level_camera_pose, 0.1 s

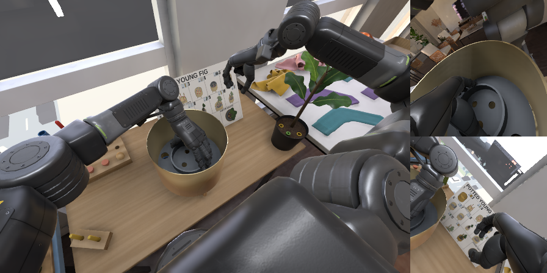R 104 339 454, 0 100 0, -78 -1 63, 34, tips 15 22 125, 24 71 125, 6 71 125, -10 40 66, -22 39 59. L -47 493 286, -5 99 -13, -80 4 59, 96, tips 15 24 118, 22 -112 122, 5 -111 123, -12 -108 121, -28 -103 103. Base. Head -36 52. Camera 678, 1 80 60, 100 -1 0
R526585364500600500422499563034t500500500i500500500m500500500r500500500l500500500 L488623322495599487420504559096t500500500i500500500m500500500r500500500l500500500 B500500500 E500500

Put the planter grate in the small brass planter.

Rt500501500i500499500r500500499l500500499 L488624322495599488419503559096t499500499i500499500m500499499r500499499l500499499
